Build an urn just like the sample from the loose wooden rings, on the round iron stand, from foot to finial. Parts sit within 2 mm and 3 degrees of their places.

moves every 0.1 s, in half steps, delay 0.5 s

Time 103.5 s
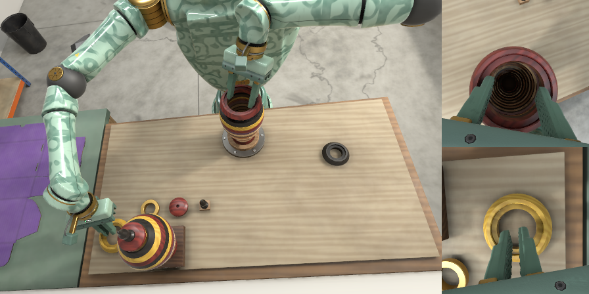C565 R398695274507595470402500479010e384631361 L498648350478591465415500553053e580589358

R500520494 L500510502
R500512496 L500508502
R500506498500500500519 L500506502
R500502500500498500500 L500506502
R500500502500498500525 L500504502
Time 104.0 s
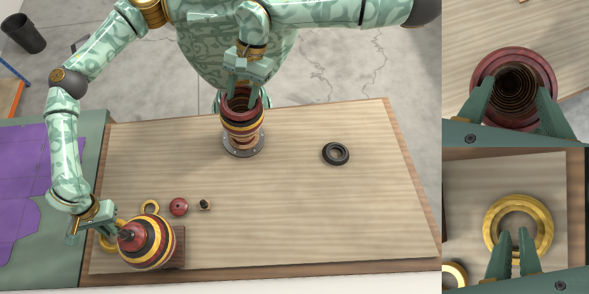C565 R398697273506595470402500480010e385632360 L498649350478591465415500553053e580590357

R500498502500498500500 L500502500
hold
hold
L500500502500500500490
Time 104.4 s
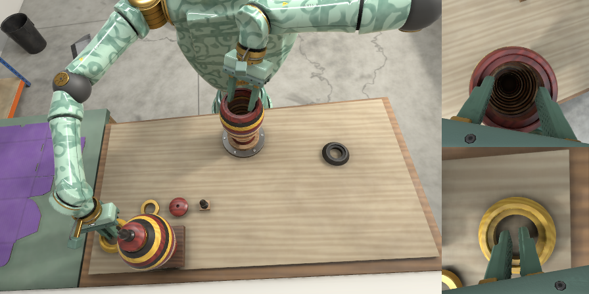C565 R398700272506595470402500480011e387633359 L497652350478591465415500553053e580591356

L500500502500500500490
L502500502500500500490
L502500500500500500486
hold
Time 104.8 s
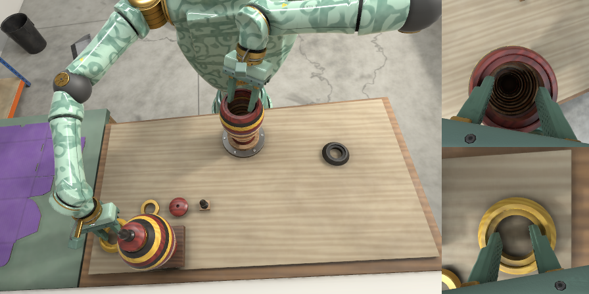C565 R398700272507595470402500478035e387634359 L497652350478591465415500553053e580591356

hold
R502496502 L500496502
R507484514500498500500 L504482508
R515468529 L509468512
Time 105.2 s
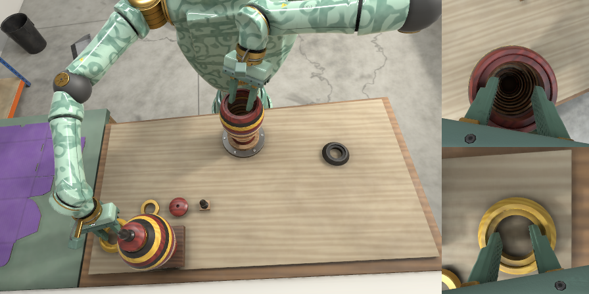C565 R398700272507595470402500478035e387634359 L497652350478591465415500553039e580591356

R530452547500496500500 L526464507500498500500
R543442560500494500500e456462540 L546470498502496500500e549498520
R553438565500492500500 L567480487504496500500
R557436567500492500500 L581488480504494498500
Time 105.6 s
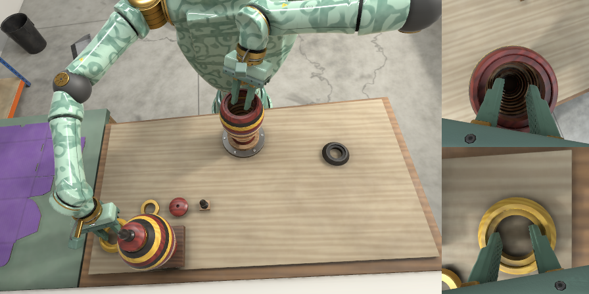C565 R398700273507595470402500478035e387633359 L498652350479591465415500553029e580591356

R559438567502492500500 L587500480504492496500
R561438565502490500500 L587508482506490496500
R563440563502490500500 L587518482506490496500
R565440563502490500500 L585526482506490496471
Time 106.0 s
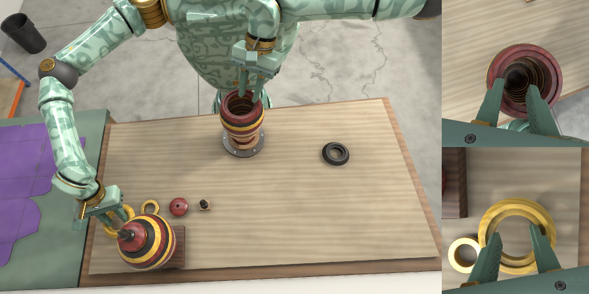C565 R405690283508595470403500475035e379628366 L505645350479592466414500552029e586588360

R567440563502488498500 L583534484506488496500
R567442561500488498500 L579540486506488496500
R567444561500488500500 L575546485506488496500
R569444563502488500500 L571552485506488496500
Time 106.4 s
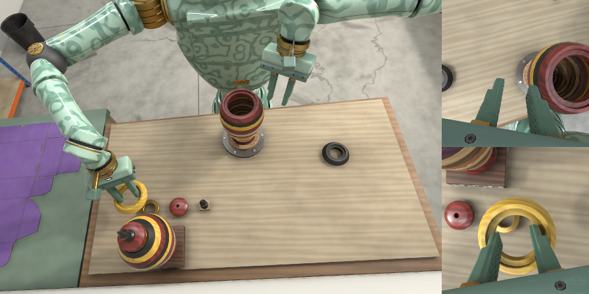C565 R418676297509595470405499469035e373622373 L523646346482593468411499546029e603593368

R573446561502488500500 L567558487506488496500
R573448559502488500500 L563562487506488496500
R575448560502488500500 L559568487506488496500
R577450560500488500500 L553570486504490496500
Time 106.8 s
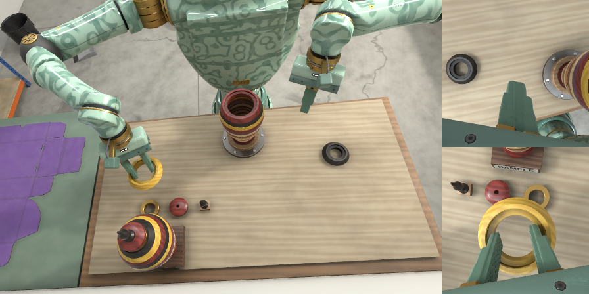C565 R432664310512595471408500461035e372617374 L541653342486595471408499539000e616602377

R579454560500488500500 L549572486504490496500
R581458560502488500500 L545574486504492498500
R585462556502490500500 L539574484504492498500
R590466554500490500500 L533570484502494498500
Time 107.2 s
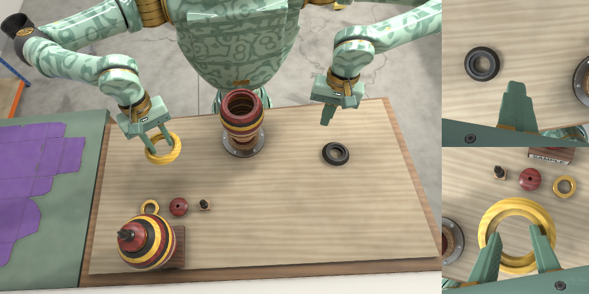C565 R447653322514595472411500454035e375610371 L555666339491596475405499531000e624611384

R592474552500490498500 L523558487502496498500
R594486550502492498500 L514542491
R594502542500492500500 L504522494500498500500
R593516532500492500500
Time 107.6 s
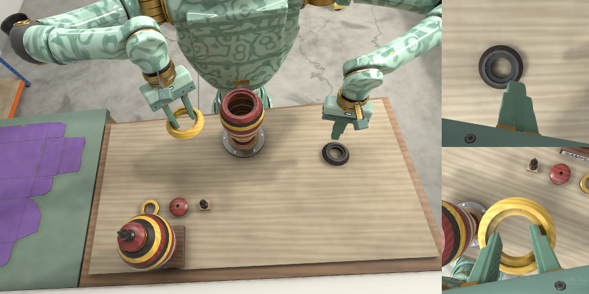C565 R464643335516595474415499447035e384601365 L565683336494597478403499524000e627619388

R575526520500494498500 L500498500
R554530509
R528520503
hold
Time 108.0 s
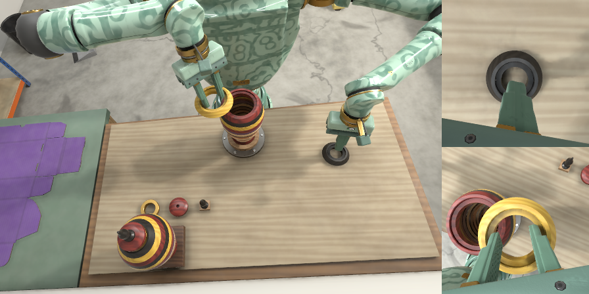C565 R484639345518595475419499442035e400590358 L569694333495598480402500521000e627624388

hold
hold
hold
R500508500 L498510498
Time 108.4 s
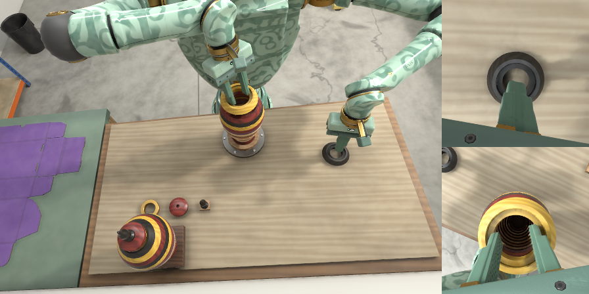C565 R498645349518595475421499439035e416588351 L569694333495598480402500521000e627625388

R500514500500498500500 L498520496
R500514500 L498524496
R500510500 L500520496
R500508500 L498514498
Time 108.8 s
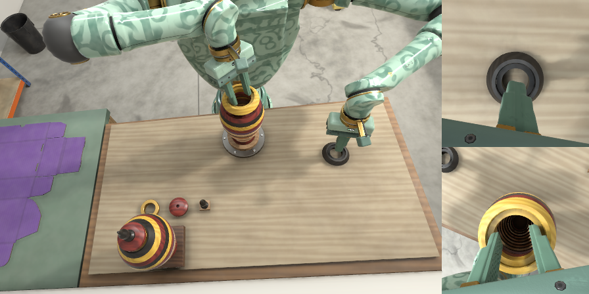C565 R498645349519595475421500439035e417588351 L569694333495598480402500521000e627625388

R500508502 L498508500500500500511
R500506502
R500504500 L500500500498502500518
R500502500 L500500502498504500500
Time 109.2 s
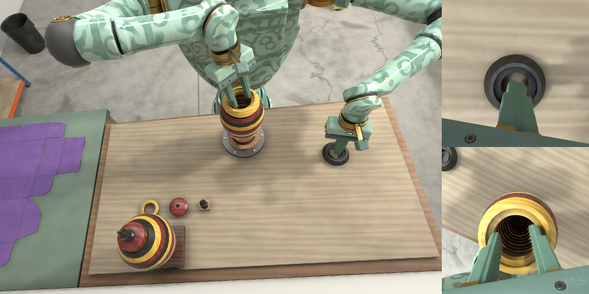C565 R498648348519595475421500438035e417590350 L569698332495598480402500521000e626626387

L502500502
hold
hold
hold
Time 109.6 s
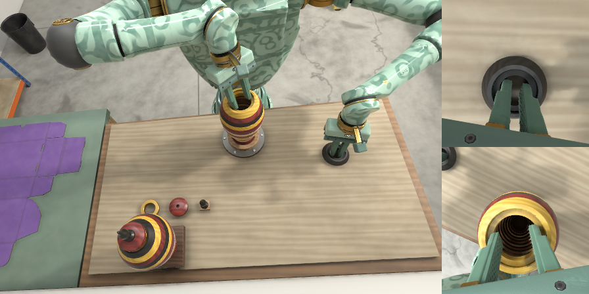C565 R498649349519595475421500438035e417591350 L569700331495598480402500521013e626627386

R498502500500500500490
R498502500500500500490
R500500500500500502485
hold
hold
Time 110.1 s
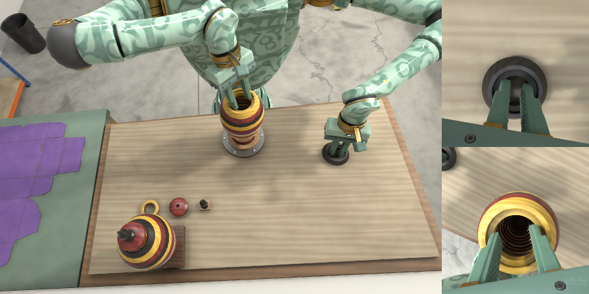C565 R498649349519595476421500438035e417591349 L569700331495598479403500522014e626627387

hold
R498488504 L494492502
R494466510 L486478503500502500500
R478454501 L474458507
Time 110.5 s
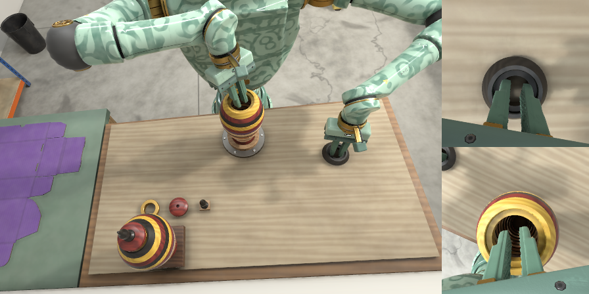C565 R498650348519595476421500438010e417591349 L569700331495598479403500522014e626627387

R457458478 L463440510500504500500
R438466455502500500500 L455430510500506498500
R427474441 L453424510500506498500
R421486436502498502500 L453422512500506500500
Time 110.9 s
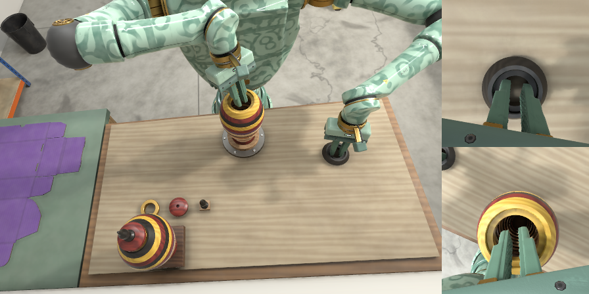C565 R498649349519595476421500438010e417590350 L569700331495598479403500522014e626627387

R419500436 L455420512502508500500
R419514436502500502540 L455420512502510500500
R419528436502500504540 L451422512500510500500
R423540440502498504540 L449424514500510500500e473444477
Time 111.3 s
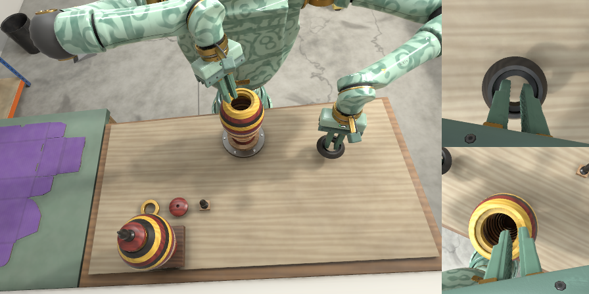C565 R490640344519595476421500438010e407588354 L562688333495598479403500525014e624623384

R429550445502498502532 L449426514500510502500
R432558447502498502500 L447426514500510502500
R434564449 L443428513500510500500
R438570451500500504500 L441434515500510500500
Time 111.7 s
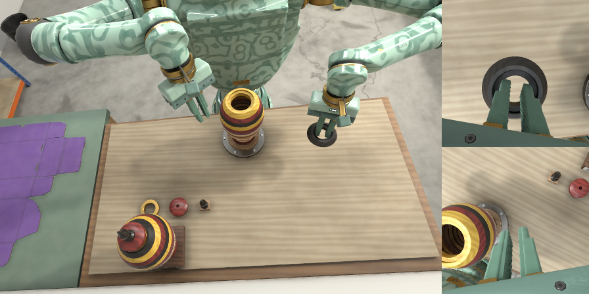C565 R473640330519596478422501437014e393596359 L552671336494598480405500531014e620614378

R440574453502498504500 L435436517500510500500
R444574457502498502500 L431444519502510500500
R446578457 L425450521500508500500
R448580458500500502500 L421464520500508500500
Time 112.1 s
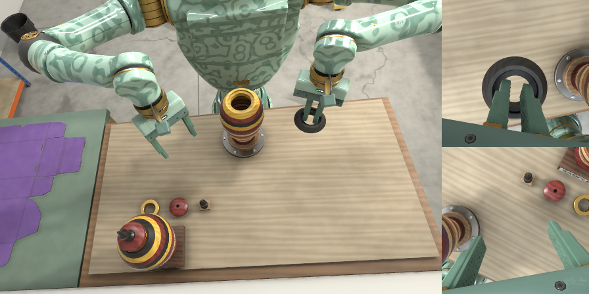C565 R457650318517597481423501436077e384607362 L541655339492598480408500538014e613602374

R448582458502498502500 L417478522500508502500
R450582458 L417496522500508502500
R452580458500500502500 L419514522500506502500
R456568462500500502500 L431524519500506502500
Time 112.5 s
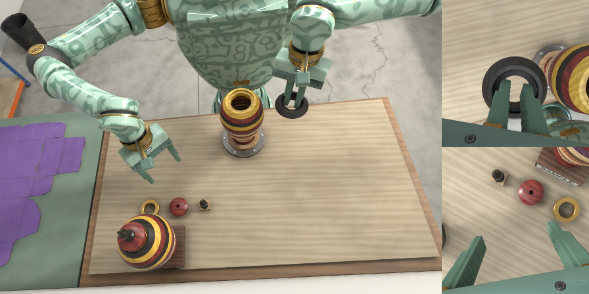C565 R443666308516597482424500435077e380617364 L527641342491598481411500545014e602590369

R464550466 L449526516
R479528477 L469520511500502500500
R492510490
hold
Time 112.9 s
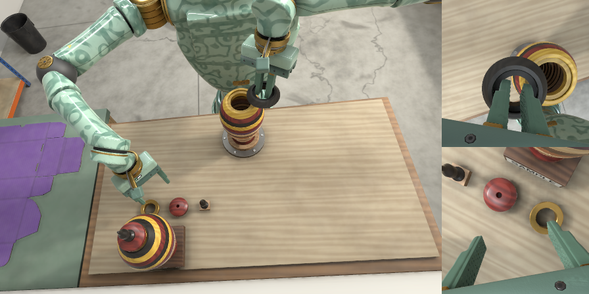C565 R432684298515598484425501434077e380626365 L510637347490598482414500550014e587583364

hold
L500500500
hold
hold
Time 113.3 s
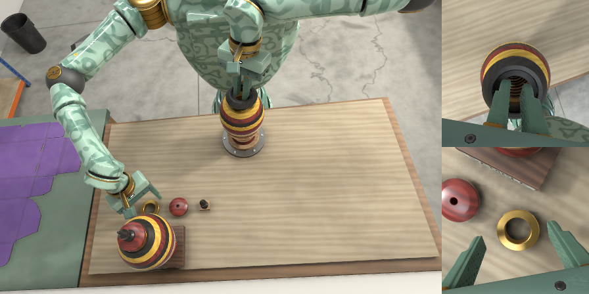C565 R423696292514598485425501434077e382632363 L498642350490598482415500553014e576583359

hold
hold
R502508500 L500508502
R504516500 L500514502
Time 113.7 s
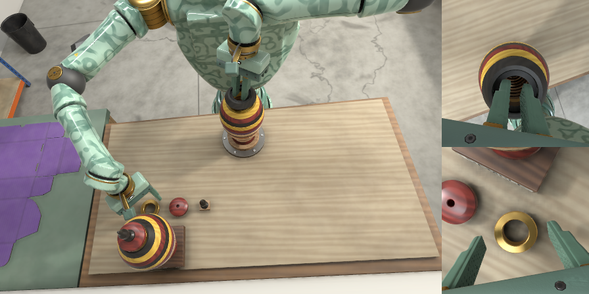C565 R423696291514598484425500434077e382632363 L498642350489598482415500553014e576583359

R504518498 L500514502
R502516498 L500508500
R502510498 L500508502
R500506500500500500486 L500508502
L500506502
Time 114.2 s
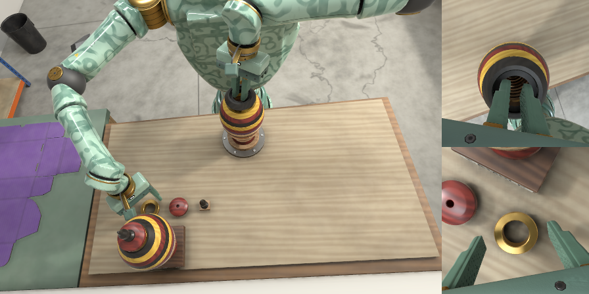C565 R423697291514598484425500434077e383632363 L497643350489598482415500553014e575583359

L500504500
hold
R500498502500500500460
R500498500500500500460
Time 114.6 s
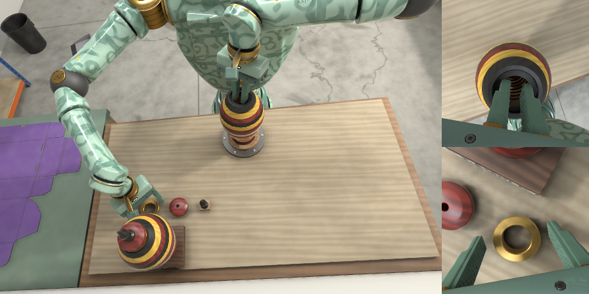C565 R424700291514598484425500434075e384634362 L497645350489598482415500553014e575585358

R500498500500500500490
R500498500500500500490
R502498500500500500490
hold
